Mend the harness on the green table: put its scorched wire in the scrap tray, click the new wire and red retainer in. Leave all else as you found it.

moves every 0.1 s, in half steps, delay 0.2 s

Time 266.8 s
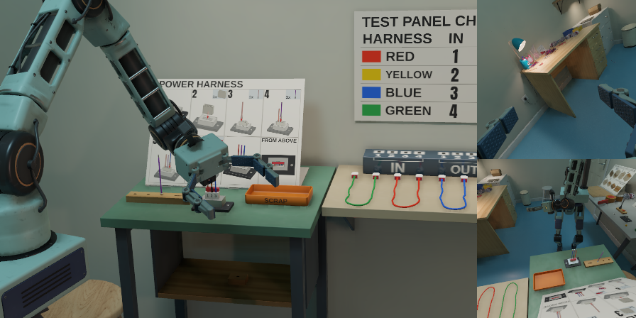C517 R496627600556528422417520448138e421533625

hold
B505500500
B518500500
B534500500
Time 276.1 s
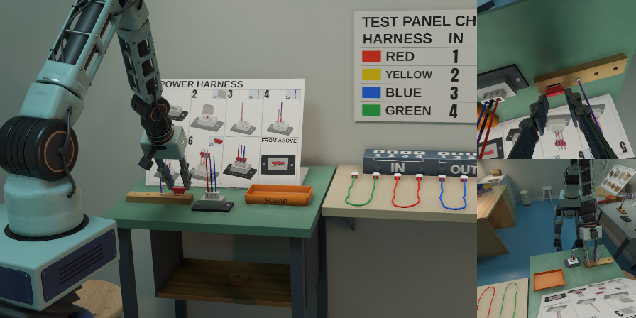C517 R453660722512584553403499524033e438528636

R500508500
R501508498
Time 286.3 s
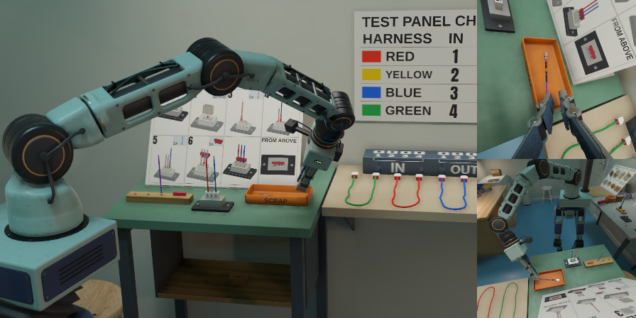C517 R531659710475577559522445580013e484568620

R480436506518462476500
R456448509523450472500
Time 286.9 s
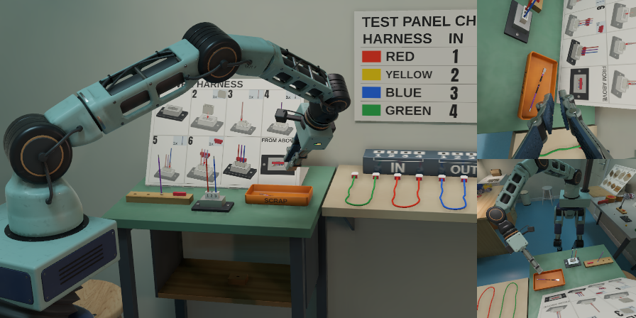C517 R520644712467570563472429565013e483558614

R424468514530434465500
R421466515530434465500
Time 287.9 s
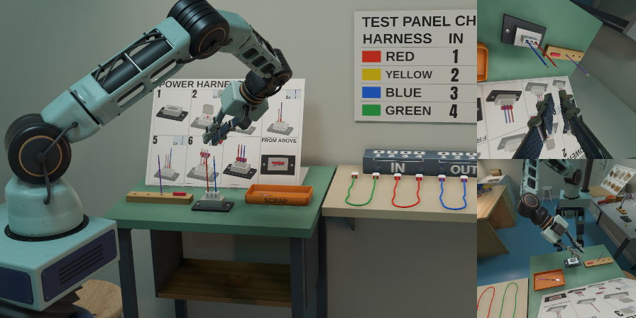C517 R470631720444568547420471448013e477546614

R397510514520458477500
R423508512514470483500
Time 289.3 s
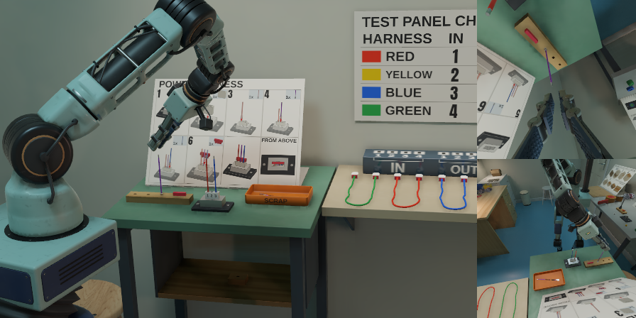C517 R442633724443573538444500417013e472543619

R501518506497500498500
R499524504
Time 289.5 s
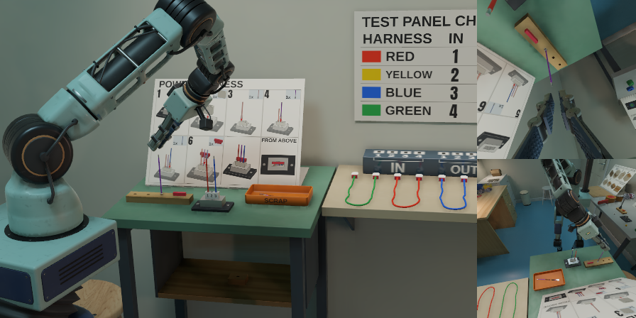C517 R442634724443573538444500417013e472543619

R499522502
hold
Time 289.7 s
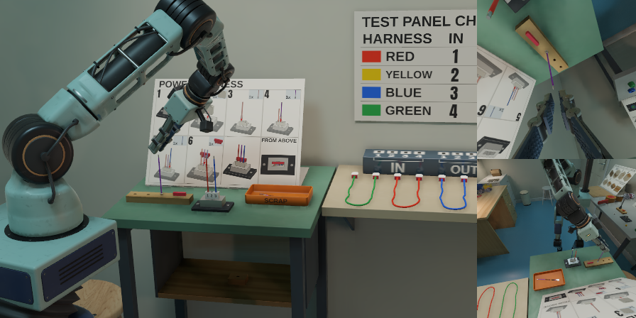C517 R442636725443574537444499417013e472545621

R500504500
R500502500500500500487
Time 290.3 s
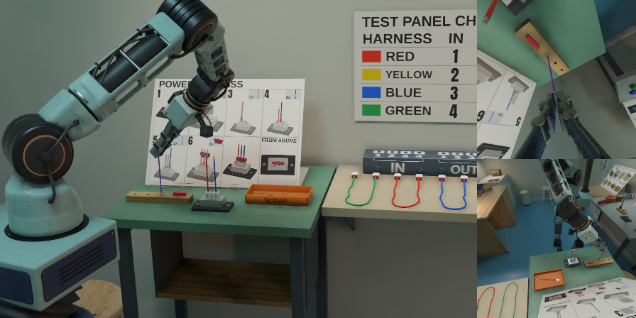C517 R442638725443574537444499417003e473546621

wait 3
R500484500
R500468500
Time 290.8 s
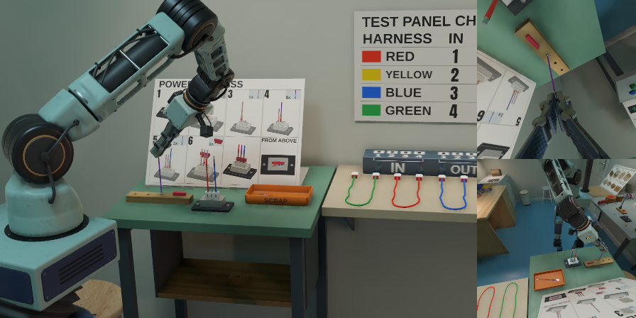C517 R442638725443574537444499417002e473546621

R504460498
R508460498
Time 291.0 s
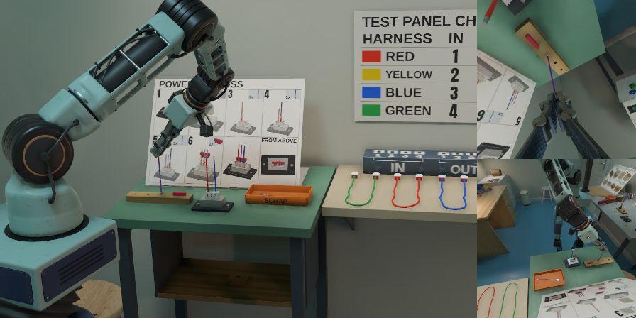C517 R442636725443574537444499417002e472544620

R523470494
R541480489
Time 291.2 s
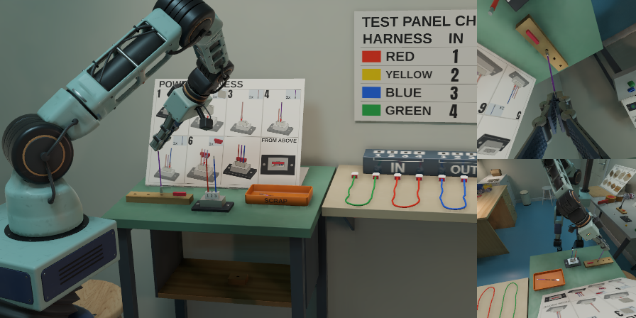C517 R443632724444574537444499417002e471542619

R564486482
R581486479
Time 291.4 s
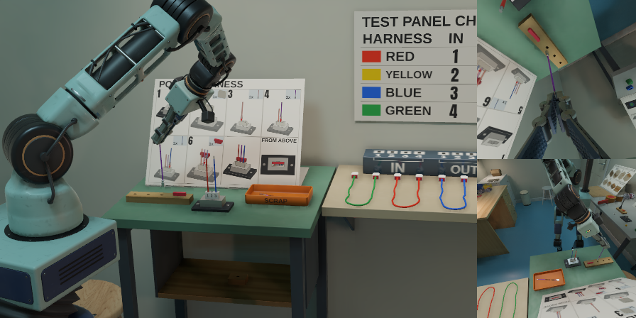C517 R446629724444574537444499417002e471541618

R584488474
R578492472
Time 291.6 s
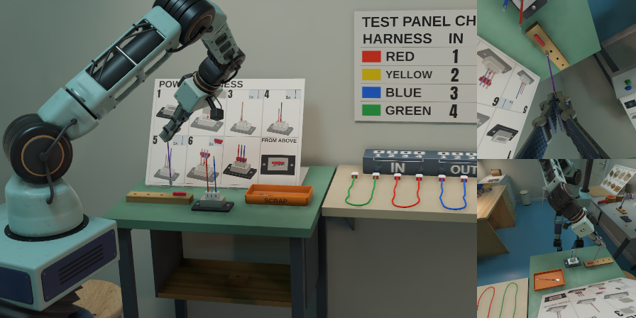C517 R454627722444574537444499417002e474543616

R567500470
R560506470
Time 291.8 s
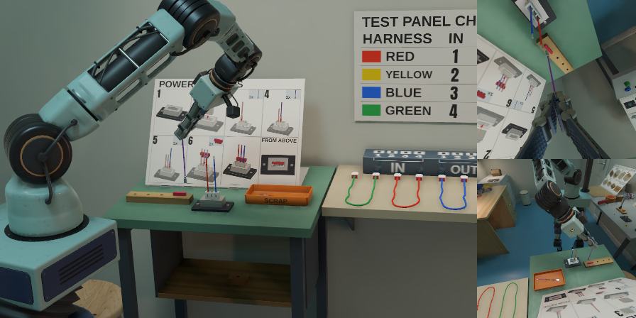C517 R463626719443574537444499417002e476544614

R546506473
R532506480
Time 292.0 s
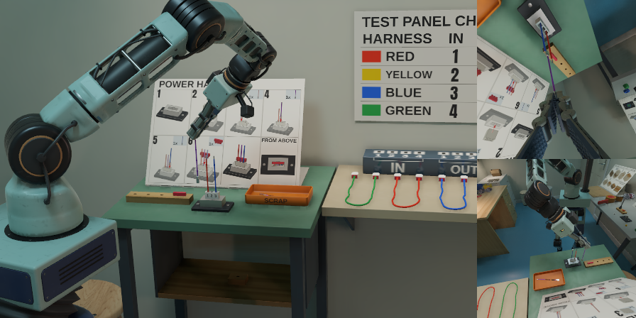C517 R470626715443574537444499417002e478546612

R518504490498500499500
hold
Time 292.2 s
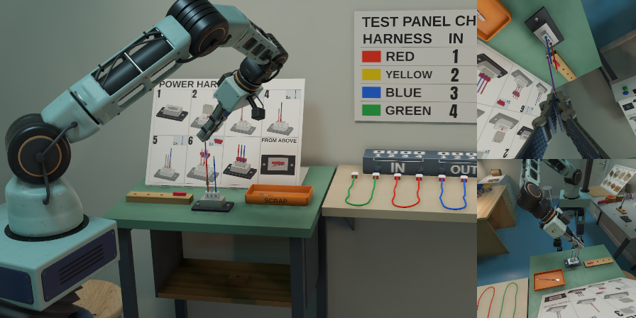C517 R475626713443573537444499417002e479547611

hold
hold
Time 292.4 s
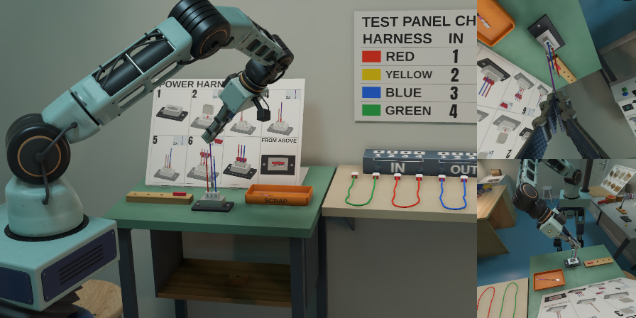C517 R476627712443574537444499417002e479547611

hold
R498500496
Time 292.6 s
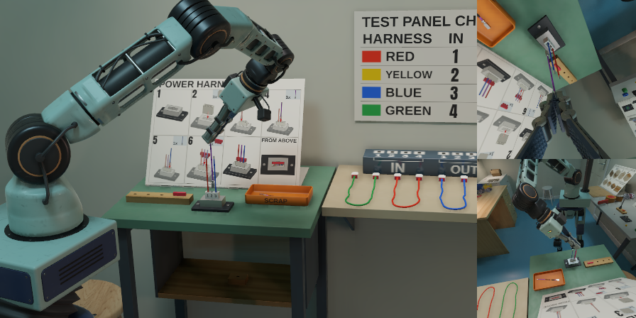C517 R476627712444574537444499417002e479547611

R497502491
R496502488
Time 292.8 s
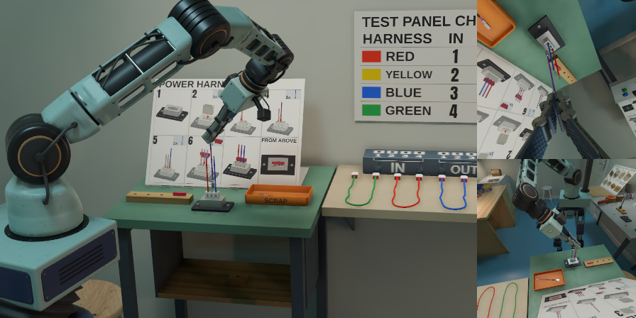C517 R476627712443574537444499417002e479547611

R497504491
R497504491
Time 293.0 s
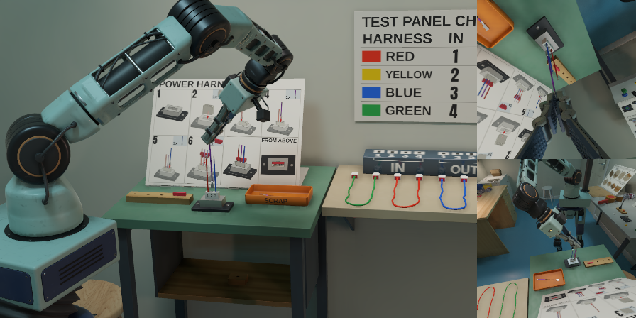C517 R475627710444574537444499417002e479546610

R497506493
R499506497
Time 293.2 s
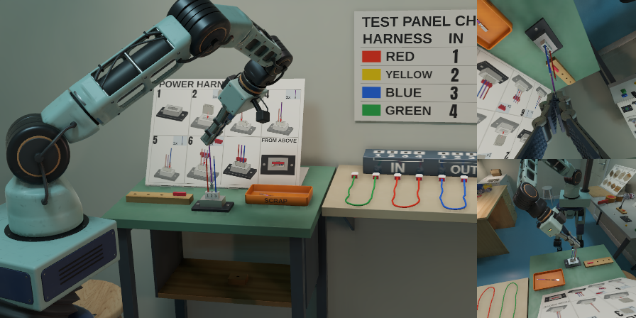C517 R475628709444574537444499417002e479546609

R500510500
R500512500
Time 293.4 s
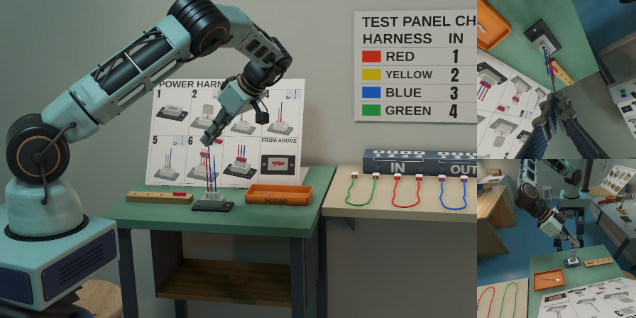C517 R475628709444574537444499417002e479546609

R500512500
R500510500
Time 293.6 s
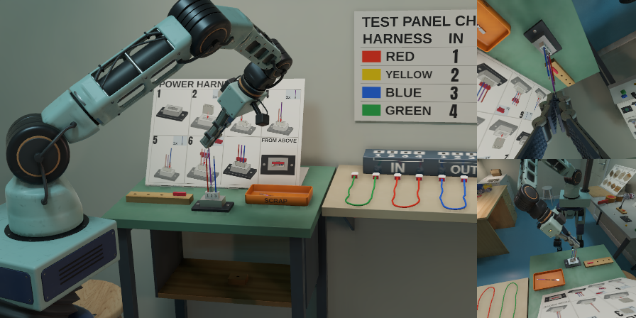C517 R475630709443574537444499417002e479547609

R500510500
R501512498
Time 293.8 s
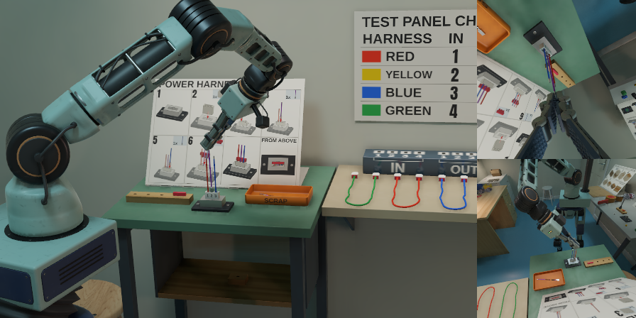C517 R475631709443574537444499417002e479547609

R501512498
R500512500
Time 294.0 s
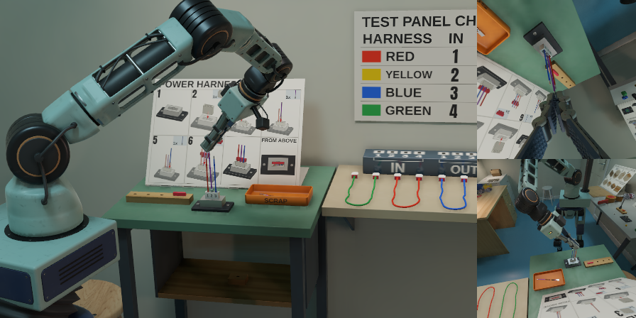C517 R475632709443574537444499417002e480548609

R500512500
R500512500
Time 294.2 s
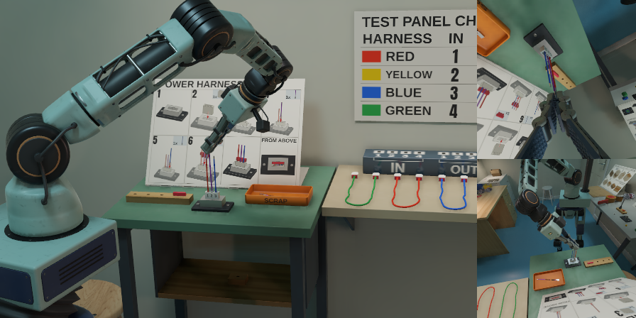C517 R475633709443574537444499417002e480548609

R500510500
R500508500
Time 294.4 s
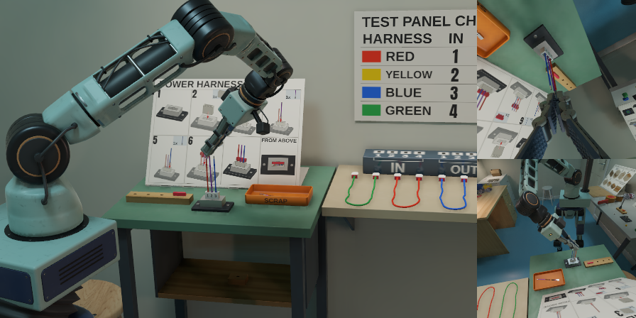C517 R475635709443574537444499417002e480549609

R500506500
R500506500
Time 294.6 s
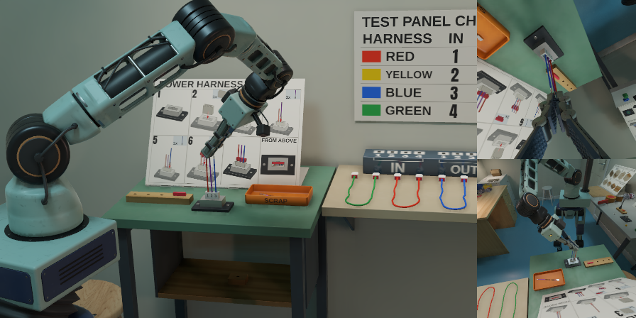C517 R475635709443574537444499417002e481549609

hold
hold
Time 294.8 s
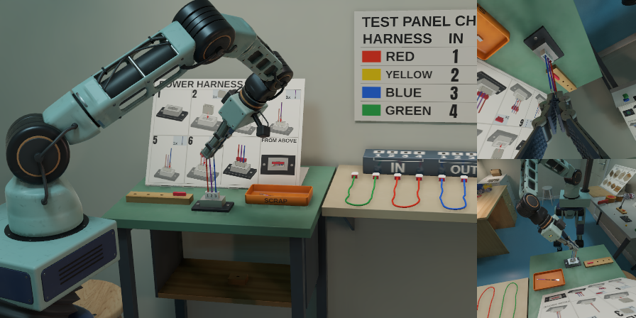C517 R475636709443574537444499417002e481550609

R500504500
R500502500
R500498500
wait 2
R500500500
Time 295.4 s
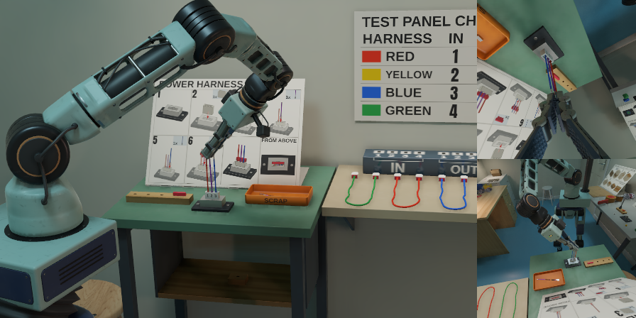C517 R475636709444574537444499417002e481549609

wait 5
R500500500500502500514
R500500500500502500503
R500492500
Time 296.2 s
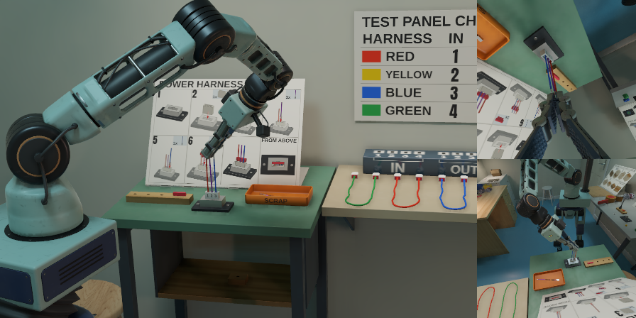C517 R475636709444574537444499417002e481549609

R500478500
R500472500
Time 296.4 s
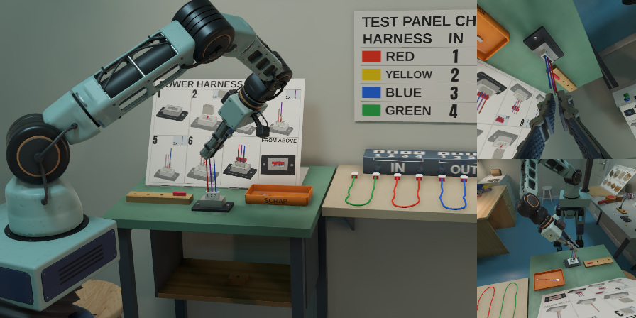C517 R475636709444574537443499418008e480549609

R496478502498504499500
R487486508497512498540
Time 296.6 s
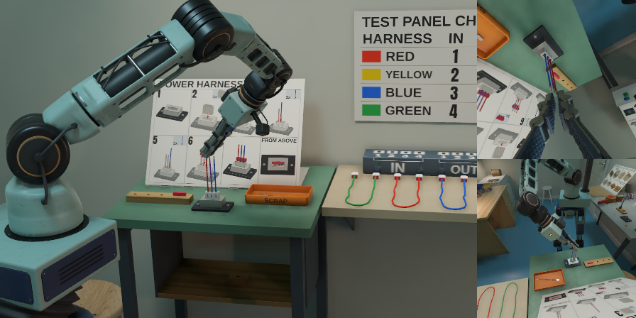C517 R475633709444574537443499418008e480547609

R473492516495526497500
R462496521492536495500
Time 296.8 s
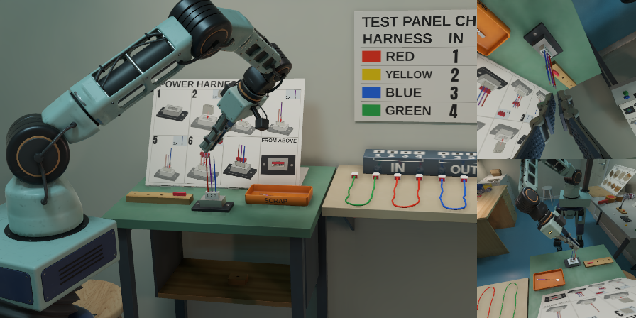C517 R475631709445575538441498419008e478545608

R457498525490544493500
R457504529490548493500
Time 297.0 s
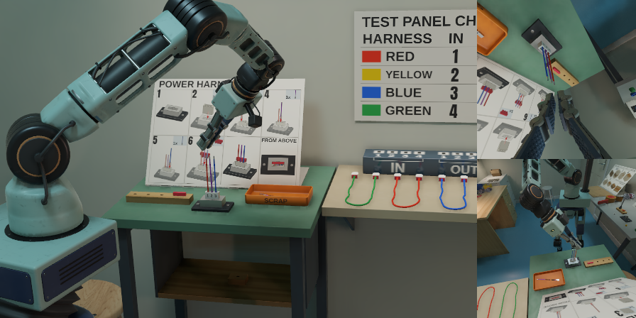C517 R471630711451576542432497426008e474538608

R458512527492550495500
R463524524493552496500
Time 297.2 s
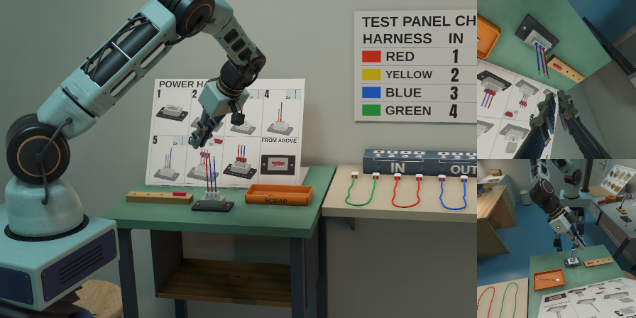C517 R466630714461579546421496439012e467532608

R471538519495550497500
R475550517497550498500
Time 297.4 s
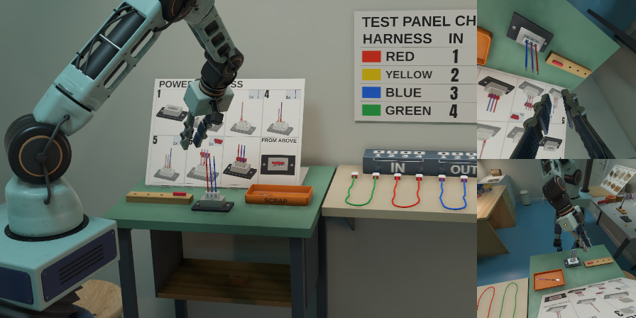C517 R462632717472581551410496456036e460526611

R477558513499552497500
R478562512499552497500
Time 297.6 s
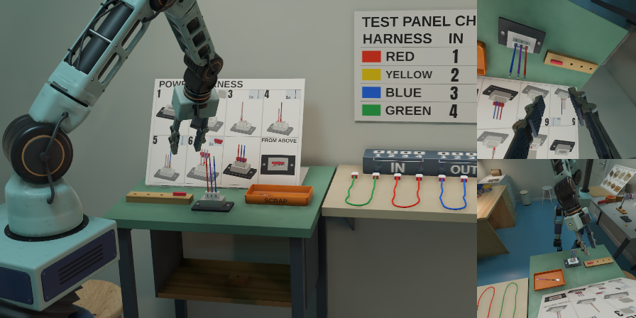C517 R459637719482583553404497474048e455524615

R480566513499550497500
R482564512497546498500
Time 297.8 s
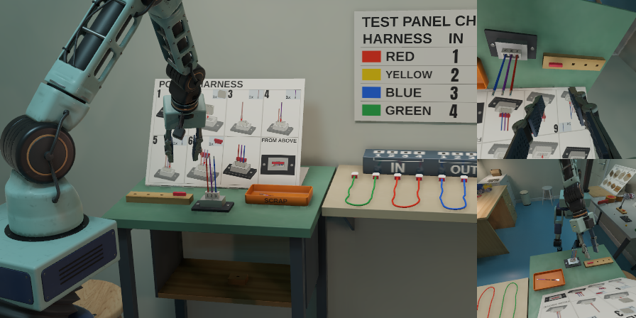C517 R457644720494583555400497493048e449524622

R489556505497534498500
R496540502499520497500
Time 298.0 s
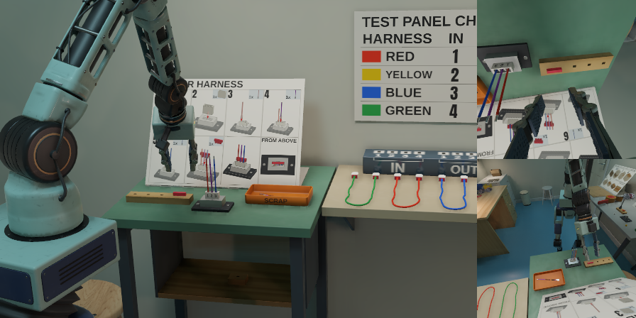C517 R454651722505583555401498512048e441525630

R500522500498510499500
hold
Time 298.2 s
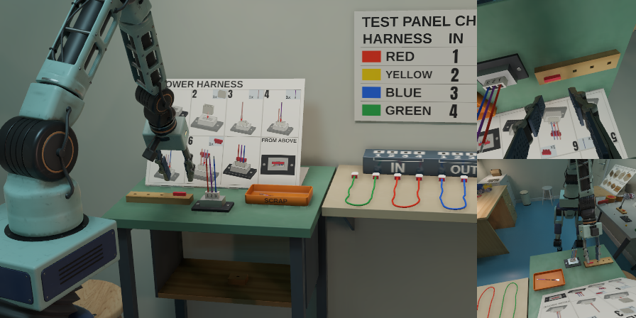C517 R454656722511584554403499523048e437526635

hold
hold
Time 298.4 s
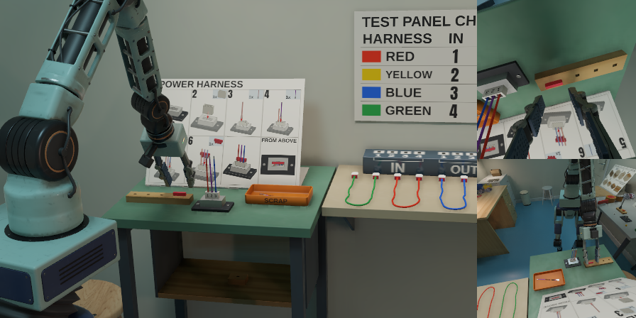C517 R454658722513584553403499526048e436527636

R500514500500498500503
R498524499500498500496
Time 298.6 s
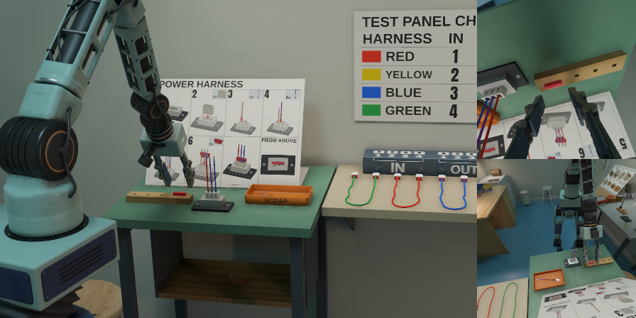C517 R454658722513584553403499525048e435527636

R498524499
R498516499
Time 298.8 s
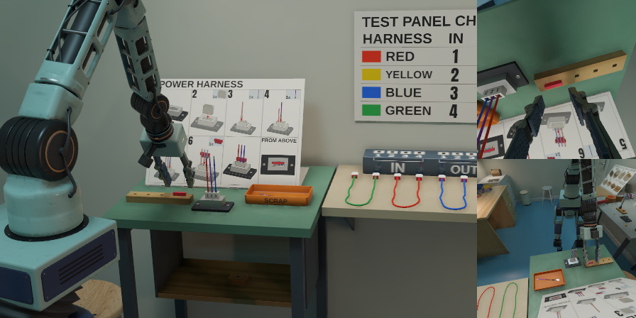C517 R454660722513584553403499525051e437528637

R500508500
hold
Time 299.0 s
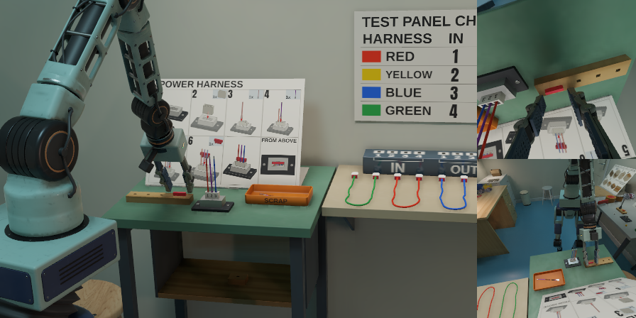C517 R453662722513584553403499525044e438529638

hold
R500500500500500500476
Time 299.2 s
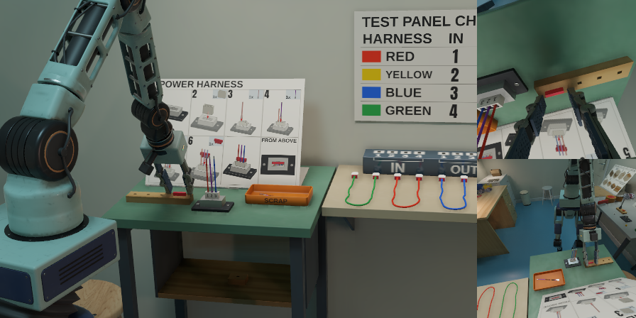C517 R453663722513584553403499525044e439530638

hold
hold
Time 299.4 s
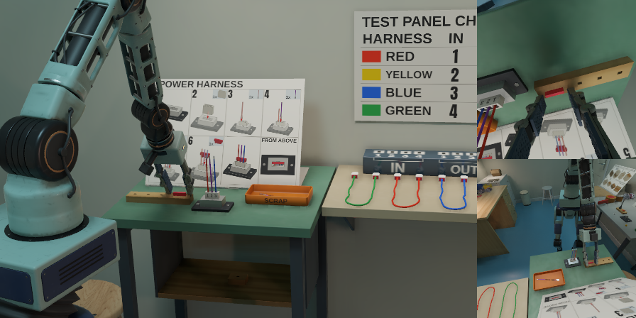C517 R453663722513584553403499525044e439530638

hold
hold
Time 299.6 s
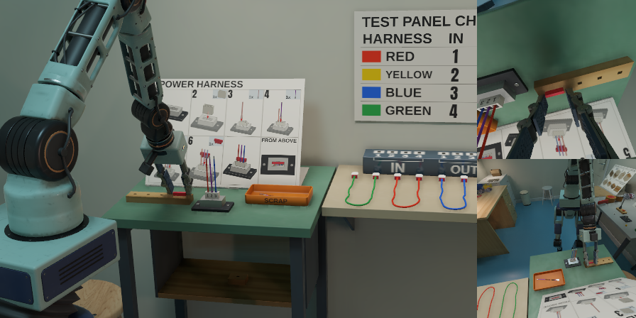C517 R453663722513584553403499525034e439530638

hold
R500490500
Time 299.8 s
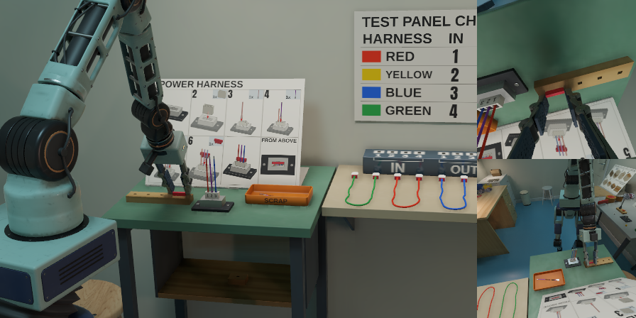C517 R453663722513584553403499525033e439530638

R503478499
R512468503
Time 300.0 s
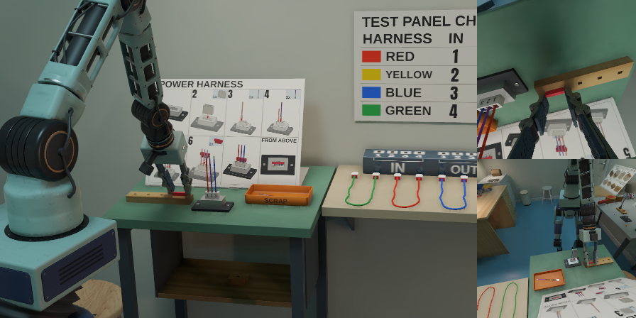C517 R453662722513584553403499525033e438529637

R525462509
R543452514
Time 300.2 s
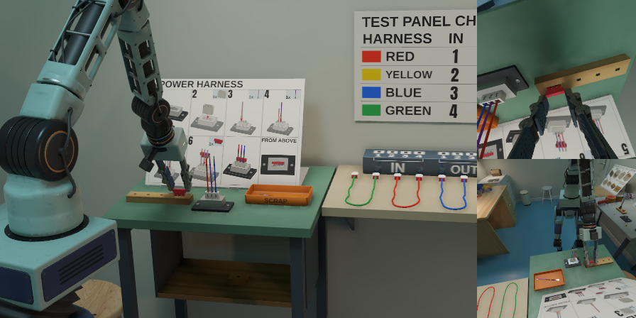C517 R454659722513584553403499525033e437527636

R558444517
R571452508
